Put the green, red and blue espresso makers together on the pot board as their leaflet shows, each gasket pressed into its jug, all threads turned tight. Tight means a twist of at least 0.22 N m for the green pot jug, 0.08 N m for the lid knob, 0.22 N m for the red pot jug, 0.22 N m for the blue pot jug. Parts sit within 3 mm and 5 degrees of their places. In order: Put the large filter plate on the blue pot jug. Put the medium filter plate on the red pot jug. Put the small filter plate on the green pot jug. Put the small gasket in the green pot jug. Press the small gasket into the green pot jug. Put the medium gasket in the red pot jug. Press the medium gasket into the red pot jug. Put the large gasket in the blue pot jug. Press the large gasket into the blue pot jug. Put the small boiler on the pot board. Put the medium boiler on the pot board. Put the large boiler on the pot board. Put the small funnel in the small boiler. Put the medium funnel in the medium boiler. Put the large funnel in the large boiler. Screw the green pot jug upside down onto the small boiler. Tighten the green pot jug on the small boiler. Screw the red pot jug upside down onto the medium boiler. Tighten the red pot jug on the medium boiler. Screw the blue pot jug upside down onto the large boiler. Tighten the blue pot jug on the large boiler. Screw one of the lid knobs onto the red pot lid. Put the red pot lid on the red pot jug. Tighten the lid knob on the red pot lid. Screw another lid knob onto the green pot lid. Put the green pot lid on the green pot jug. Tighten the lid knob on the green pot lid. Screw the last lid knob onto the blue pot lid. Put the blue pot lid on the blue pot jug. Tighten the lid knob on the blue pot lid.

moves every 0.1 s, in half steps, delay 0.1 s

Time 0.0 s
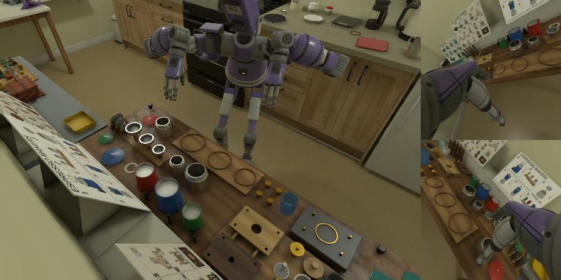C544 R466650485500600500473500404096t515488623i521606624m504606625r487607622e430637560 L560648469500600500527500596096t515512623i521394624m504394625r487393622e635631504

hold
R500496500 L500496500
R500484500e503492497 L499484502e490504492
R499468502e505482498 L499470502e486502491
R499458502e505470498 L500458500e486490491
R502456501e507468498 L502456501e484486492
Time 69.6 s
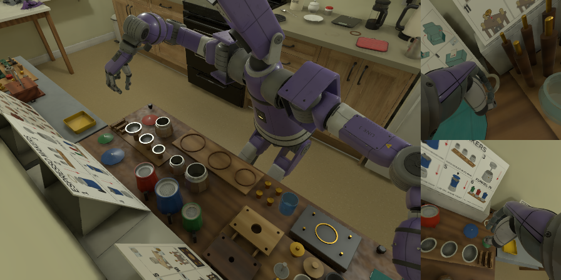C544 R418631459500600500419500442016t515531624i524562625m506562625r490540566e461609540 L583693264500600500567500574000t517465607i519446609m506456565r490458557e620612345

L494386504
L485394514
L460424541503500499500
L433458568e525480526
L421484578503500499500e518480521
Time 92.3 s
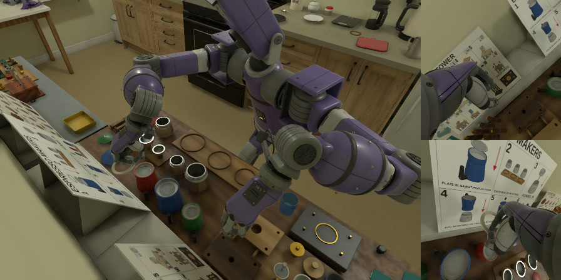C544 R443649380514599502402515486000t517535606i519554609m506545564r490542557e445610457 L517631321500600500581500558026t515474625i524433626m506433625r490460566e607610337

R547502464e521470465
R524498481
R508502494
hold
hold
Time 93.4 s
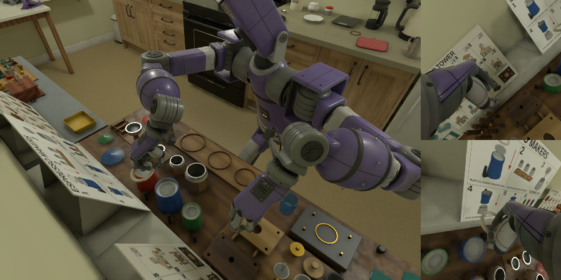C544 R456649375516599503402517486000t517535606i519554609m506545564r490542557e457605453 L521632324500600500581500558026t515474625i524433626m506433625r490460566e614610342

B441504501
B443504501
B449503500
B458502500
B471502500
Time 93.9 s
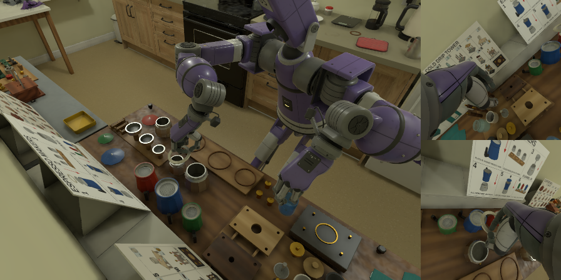C544 R485649394516599502402516486000t517535606i519554609m506545564r490542557e483605469 L550631342499600500581500559026t515474625i524433626m506433625r490460566e640610358

B485501500
hold
Rt501504498i501495496
hold
hold
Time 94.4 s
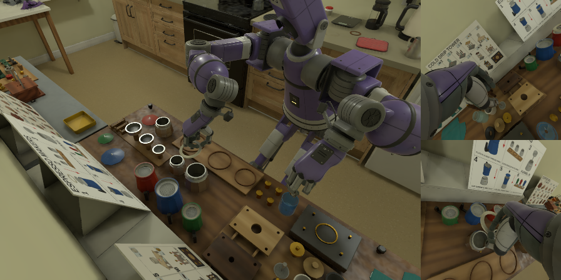C544 R491649398516599502402516486000t518535606i519554609m506545564r490542557e489605473 L557631346500600500581500559026t515474625i524433626m506433625r490460566e647610363

hold
hold
hold
R476526483
R454550467
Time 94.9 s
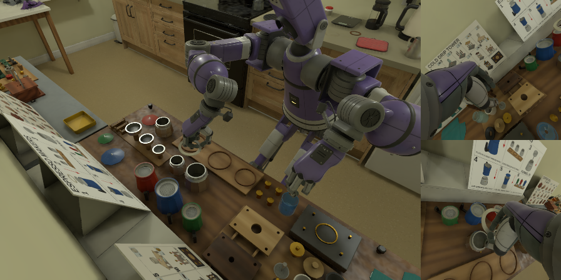C544 R491649398516599502402516486000t518534607i519553607m506545564r490542557e489605473 L557631346500600500581500559026t515474625i524433626m506433625r490460566e647610362

R444562461
R444560461
R444560461
R448558462499502502500
R458548470t500505498i500496499
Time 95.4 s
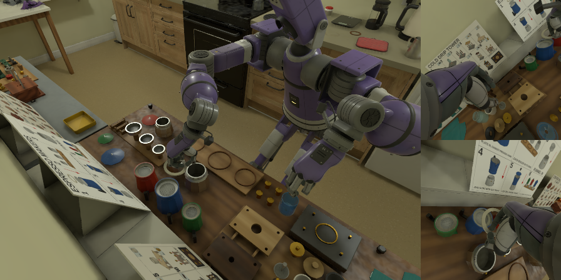C544 R477664388517599503402517486000t518534607i519553607m506545564r490542557e494613466 L557631346500600500581500559026t515474625i524433626m506433625r490460566e647610362

R469534479
R483518488
R495504496
hold
R500500500499500502500
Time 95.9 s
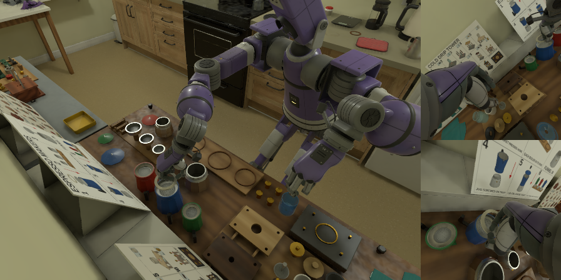C544 R471672383516599503402516487000t517535607i519553608m506545564r490542557e498617460 L557631346500600500581500559026t515474625i524433626m506433625r490460566e647610362

hold
hold
R499518502498500487500
R499534502495500477500
R500538500498502482500
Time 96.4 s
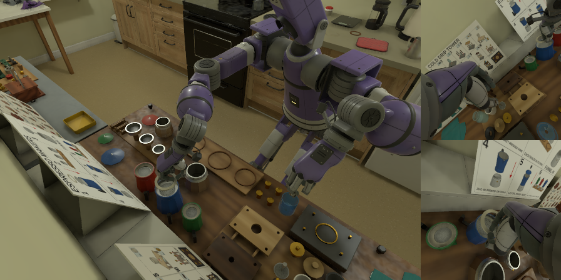C544 R471672383516599502402517486000t517535607i519553608m506545564r490542557e498618460 L557631346500600500581500559026t515474625i524433626m506433625r490460566e647610362

R498532499
R498524499
R496514501
R496508501
R496506499
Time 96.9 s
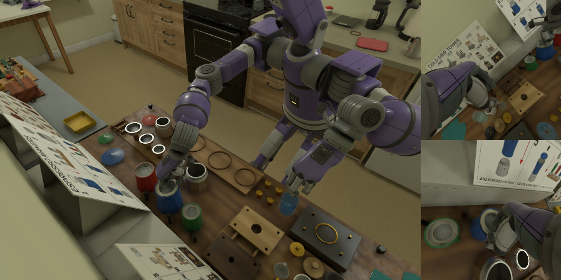C544 R471681383527596501405527487000t517535607i519553608m506545564r490542557e500622459 L557631346500600500581500559026t515474625i524433626m506433625r490460566e647610362

hold
hold
hold
hold
hold
R496498499
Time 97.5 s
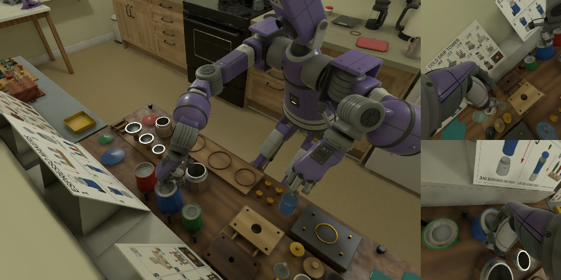C544 R470682383527596501404527487000t517534607i519553608m506545564r490542557e500623459 L557631346500600500581500559026t515474625i524433626m506433625r490460566e647610362

hold
hold
hold
Rt500503498i500498499
Rt500499500i500499500
Ri500501500
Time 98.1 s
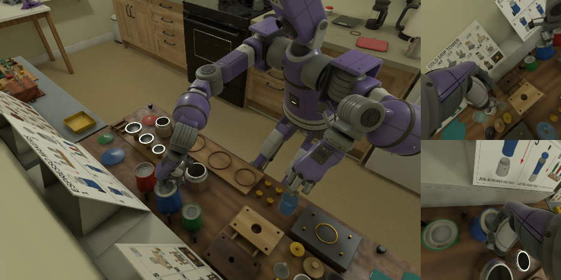C544 R470682382527596501404526487000t517534607i519553608m506545564r490542557e500623459 L557631346500600500581500559026t515474625i524433626m506433625r490460566e647610362

Rt500498500i500502500
Rt500497500i499504500
Rt500494501i499509500m500498503r500499504
Rt500498500m500498505r500499505
Rt500500499m500499507r500499506
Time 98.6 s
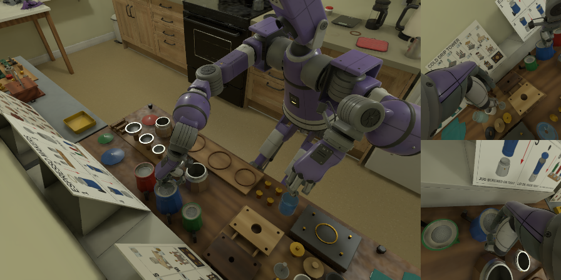C544 R469682382527596501404526487005t517531607i518558608m506544565r490542558e500623459 L557631346500600500581500559026t515474625i524433626m506433625r490460566e647610362

Rm500500506r500499505
Rm500501505
R500494500499500502500e495490502
R496480499498500506500r500500501
R488470498499498515500
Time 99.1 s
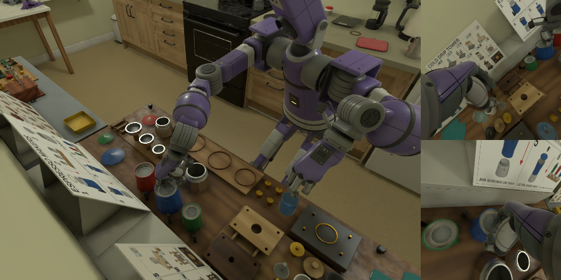C544 R470681382526597501404526487007t517531606i518563608m506543573r490540565e500622459 L557631346500600500581500559026t515474625i524433626m506433625r490460566e647610362

R479468495501498528500m500500501
R477476492499500534500
R482482491498500529500
R486490497500500519500
R494496498
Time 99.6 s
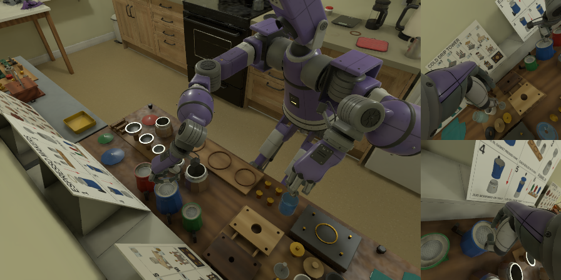C544 R463674381502600500401502486007t517531606i518563608m507543574r490540566e499618460 L557631346500600500581500559026t515474625i524433626m506433625r490460566e647610362

hold
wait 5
Rt501497504i499504505m499500504
Rt501486514i499516514m499504521
Rt500473518i501531517m498527543
Rt500464512i503535510m499551545
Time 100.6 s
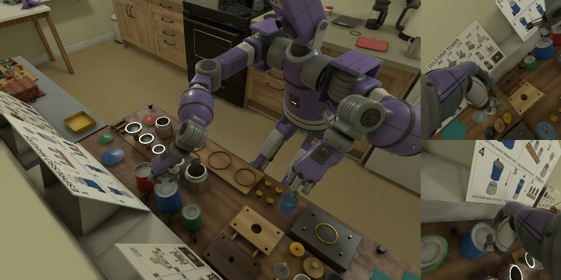C544 R463674381500600500401500486014t518527612i517569615m506543581r490540566e499618459 L557631346500600500581500559026t515474625i524433626m506433625r490460566e647610362

Rt499470503i506525501m500553528
Rt497483499i506512498m502539508
Rt497493499m502519500
hold
hold
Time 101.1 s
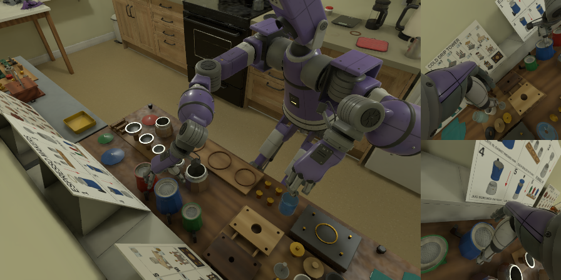C544 R463674381500600500401500486096t515488623i523605625m506604625r490540566e499618459 L557631346500600500581500559026t515474625i524433626m506433625r490460566e647610362

R497506501t500510501i500493501m500493500
R496512501t500511501i500488501m500488500
R496512501t500512501i500488501m500488500
R498508499t500512500i500489500m500488500
Rt500512500i500489500m500488500
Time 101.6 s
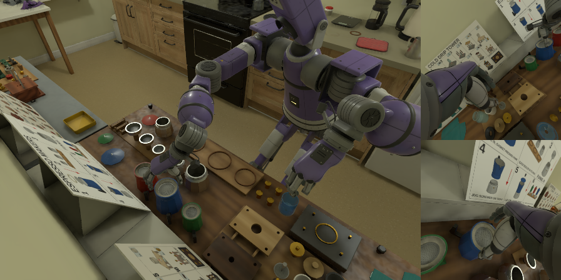C544 R462675381500600500401500486081t515499624i524594626m506595625r490540566e499619459 L557631346500600500581500559026t515474625i524433626m506433625r490460566e647610362

Rt500512500i500489500m500488500
Rt500512500i500489500m500488500
Rt500504500i500499500m500498500
Rt501518497i499492499m500492498r500500498
Rt500501500i500496500m500497500r500500501
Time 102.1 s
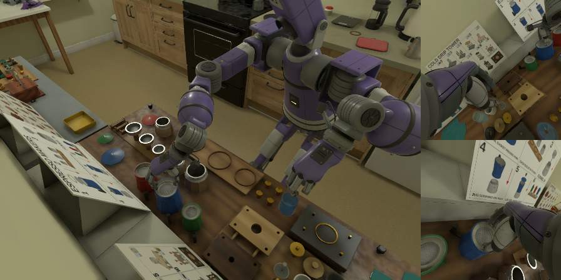C544 R462676381500600500401500486049t515516624i524579626m506579625r490540566e499619459 L557631346500600500581500559026t515474625i524433626m506433625r490460566e647610362

Rt500507499i500494499m500494499r500499500
Rt501519496i499487498m500488498r500500498
R500502500t500497500i500501500m500500501r500500501
R502514501t500492501r500500501
R503526499501500503500i501507501r500500502
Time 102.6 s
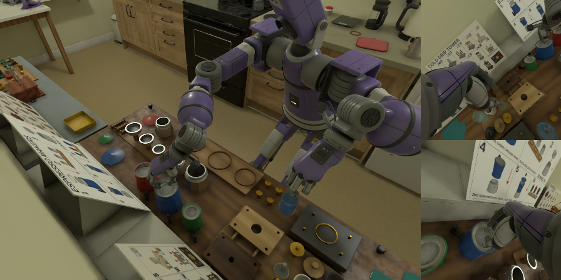C544 R462676381500600500401500486021t516533622i523568624m506569624r490540564e499619459 L557631346500600500581500559026t515474625i524433626m506433625r490460566e647610362

R501524498m500503500
R500518500
R499518502
R499520502
R500522500
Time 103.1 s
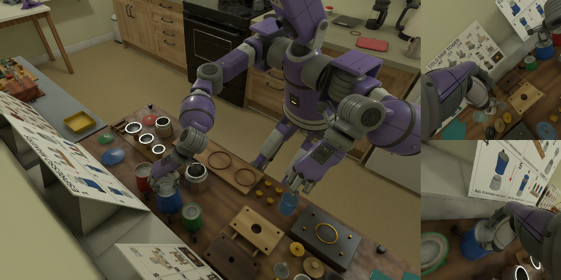C544 R462680380499600500401499486042t515519624i524575625m506575625r490540566e500622458 L557631346499600500581500559026t515474625i524433626m506433625r490460566e647610362

R500524500t500499501
Rm500502501
R501526503i500501501
hold
Rm500502501
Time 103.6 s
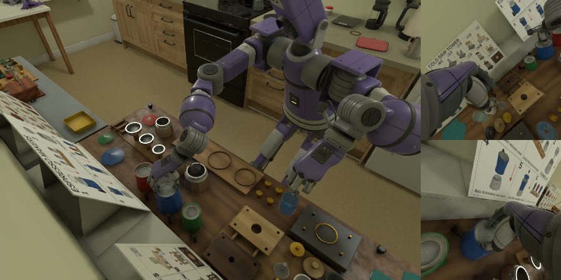C544 R462680380499600499401499486041t515519624i524575625m506575625r490540566e501622458 L557631347499600500581500559026t515474625i524433626m506433625r490460566e647610362

Ri500501500m500502501
hold
R496504499500500500500t500502500i500497500m500498500
R498506499t501507499i500496499m500497499r500500499
R500508500502500501500t502521495i499489498m500490497r500500497
R501502503503500499500t504533490i499484496m500485495
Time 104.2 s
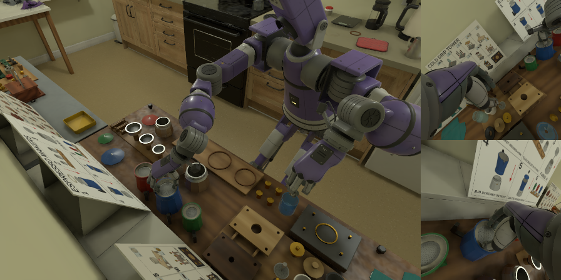C544 R462680380499600499401499486039t514519624i523573625m506573625r490540566e500622459 L557631346500600500581500559026t515474625i524433626m506433625r490460566e647610362

R497490501t503528491i499487497m500488496r500500497
R498466499t499485504i501507502m500507503r500500502
R500452500
R500454500
R500466500
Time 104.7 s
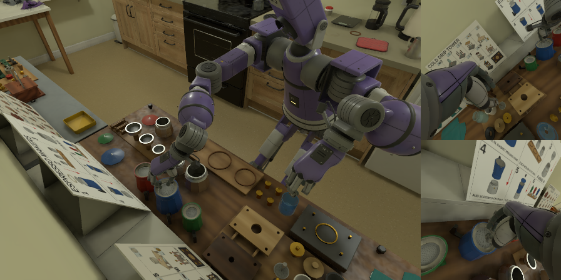C544 R462676380500600500401500486013t516537621i523565624m506566623r490540564e500619459 L557631346500600500581500559026t515474625i524433626m506433625r490460566e647610362

R500482500
hold
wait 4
R500502500
R502502501
hold
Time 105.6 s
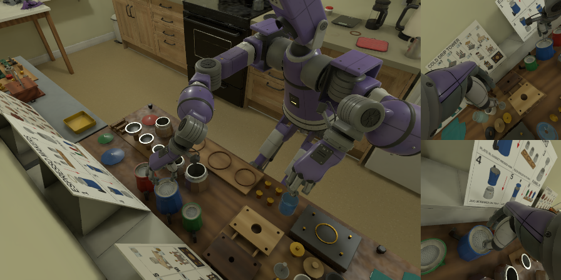C544 R462669380500600500401500486036t515521625i524571626m506572625r490540566e499617459 L557631346500600500581500559026t515474625i524433626m506433625r490460566e647610362

hold
hold
R497484544500494500500 L470516525500498500500t500505500i500495500m500495500
R495468585500488500500e425476605 L440532551500496500500t500510500i500489500m500489500
R488460610500486500500e425470622 L423540568500496500500t500515500i500484500m500485500
R492462612501486498500e442474622 L421540567500494500500t500518500i500483500m500483500
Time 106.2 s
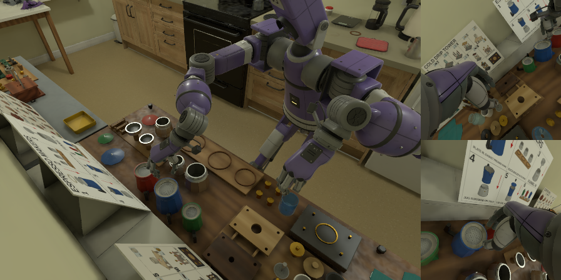C544 R462666389499600500402499482036t515521625i524572626m506572625r490540566e491614470 L550634351499600500580500560035t515478625i524428626m507428625r490460566e641611360

R495460611501484498500e455478626 L422540564500494500500t500515500i500486500m500486500
R494456612501484498500e467480628 L422542564500494500500
R494460612501486498500e480482622 L423542566500496500500
R493458614501486498500e491484622 L423542568500496500500
R494458612503484499500e501484621 L422540565500494500500
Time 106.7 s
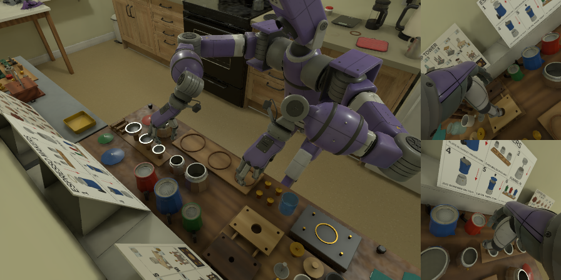C544 R460655419499600499405498468036t515521625i524572626m506572625r490540566e480609504 L529646369500600500577500564073t514497625i524409626m507409625r490460566e616615355

R494458612503484499500e512484621 L422542565500494500500
R493458614501484498500 L422542565500496500500
R493456614501484498500 L422540565499496502500
R495460611501486498500 L423542566499494502500
R493458608501486498500 L426542565498494499500e407516546
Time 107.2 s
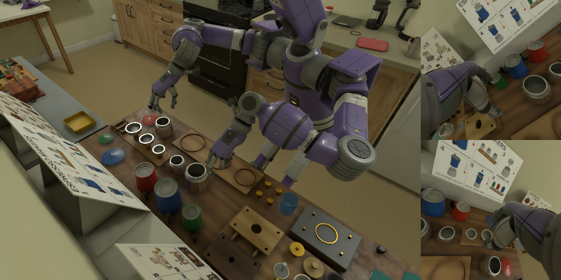C544 R458644450499600499411499454036t515521625i524572626m506572625r490540566e484606537 L507657388500600501574500567073t514498625i524409626m507409625r490460566e587621361

R492458612503484499500 L423540566500496500500e409514553
R495460611503484499500 L422538565499496502500e415516559
R496466594501488498500 L421542567499494502500e418520569
R495474566500492500500 L424540564499494502500e428516570
R495486537 L422542564500496500500
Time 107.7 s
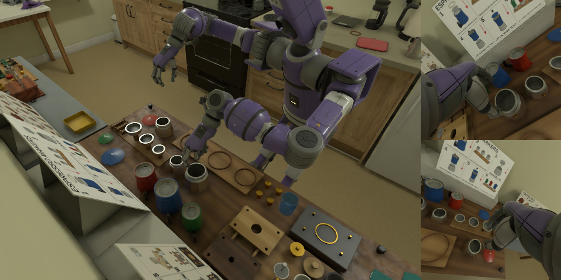C544 R457634477499600500417499443036t515521625i524572626m506572625r490540566e498607562 L488667404500600500571500571073t514498625i524409626m507409625r490460566e563626376

R499496510501498498500 L423540562500496500500
R500500500 L437532552501496503500
R500500500 L454524539
L476514521499498502500
L492504506
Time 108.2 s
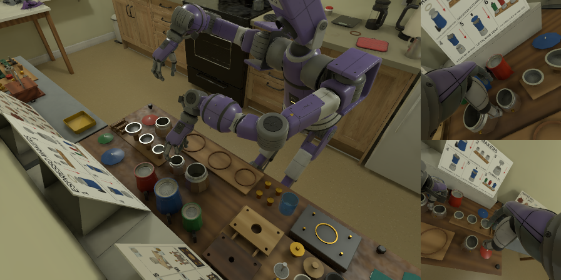C544 R457631484500600500419500441036t515521625i524572626m506572625r490540566e501608565 L468678421501600501567499574073t514498625i524409626m507409625r490460566e547630397

hold
hold
hold
L498528499
L499554497502502501500e506520500
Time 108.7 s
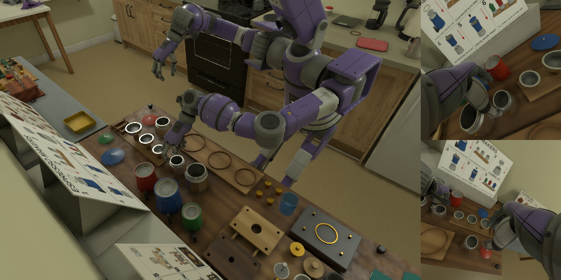C544 R457631484500600500419500441036t515521625i524572626m506572625r490540566e501608565 L467678422500600500567500575073t514498625i524409626m507409625r490460566e547630398

L501556498
L500544500
L499534502
L500520500
L500510500
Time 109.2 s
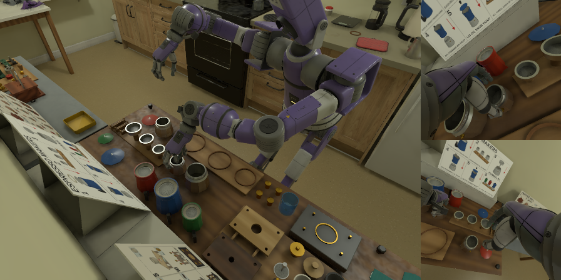C544 R457631484500600500419500441036t515521625i524572626m506572625r490540566e501608565 L467690422500600501567499574073t514498625i524409626m507409625r490460566e548636399

hold
hold
hold
Lt501497500i500504500m500505500
hold
Lt500497500m500505500
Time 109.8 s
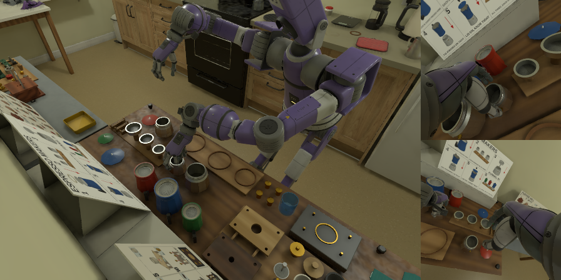C544 R457631484500600500419500441036t515521625i524572626m506572626r490540566e501608565 L466692422500600501567500574070t515496625i524411626m507411625r490460566e548637400

Lt500497500i500504500m500505500
Lt500496500i500504500m500505500
Li500504500m500505500
Lt500496500i500504500m500505500
Lt500496500i500505500m500505500
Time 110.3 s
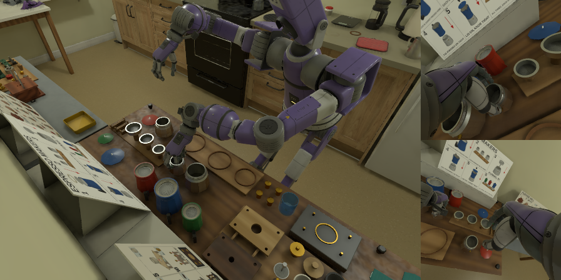C544 R457631484500600500419500441036t515521625i524572626m506572625r490540566e501608565 L466692422500600501567500574060t515492625i524416626m506418625r490460566e548637400

Lt500496500i500505500m500505500
Lt500496500i500505500m500505500
Lt500501500i500505500m500499500
Li500506500m500499500
Lt500495499i500502499m500503499
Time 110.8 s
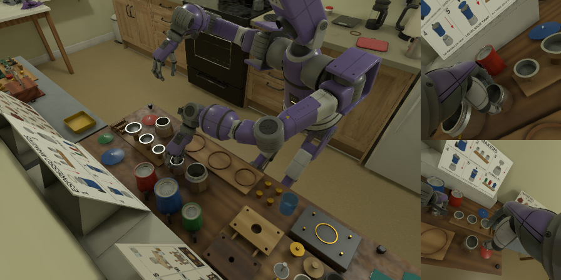C544 R457631484500600500419500441036t515521625i524572626m506572626r490540566e501608565 L466692422500600501567500574052t515490625i524423626m506422625r490460566e548637400

Lt501484499i499505499m500508499r500500497
Lt501476496i499508498m500511497
Lt501477497i499510499r500500497
L500488500t501477496i499512498m499512497r500500497
L500468500m499513497r500500497
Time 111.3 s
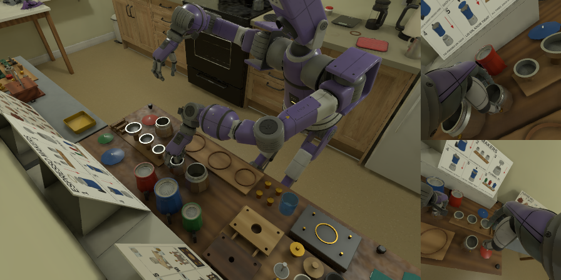C544 R457631484500600500419500441036t515521625i524572626m506572625r490540566e501608565 L466692422500600501567500574049t515487624i524424625m507423625r490460563e548637400

L503444499r500500497
L510424497500498500500r500500497
L523414495500494500500e503456473
L539410493500490500500t502477496r500499497
L562426488499488497500
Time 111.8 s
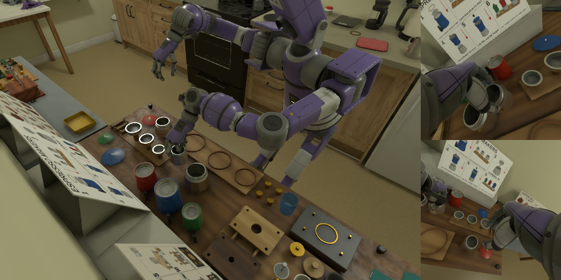C544 R457631484500600500419500441036t515521625i524572626m506572625r490540566e501608565 L470674421499600501565500576048t515487624i524424625m506424625r490460559e548629395

L584452483499482497500e528474451
L599474478500478500500r500499499e535462443
L606490476501476498500e540452442
L605500478501476496500e539448450
L607506479499476497500e539446457
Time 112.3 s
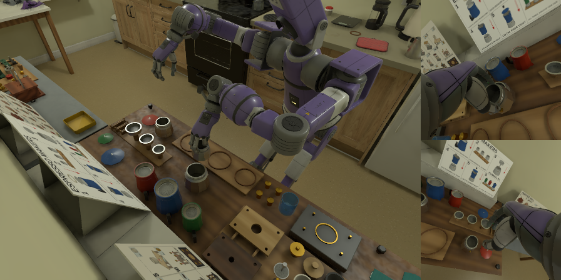C544 R457631484500600500419500441036t515521625i524572626m506572625r490540566e501608565 L495664416499600500550500586048t515487624i524424625m506424625r490458556e556620382

L607510479499476497500e539444463
L605512478501476496500e539444467
L601522479501478496500e537446473
L598538480501478498500e529456483
L588544480499480497500e521474488
